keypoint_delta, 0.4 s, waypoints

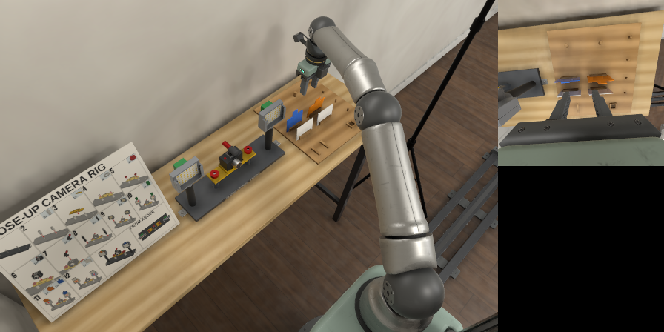R 206 885 950, -3 100 4, 74 0 67, 42. Base. Camera 1060, 1 82 58, 100 -1 0

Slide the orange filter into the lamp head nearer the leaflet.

R550551536496499503496500502
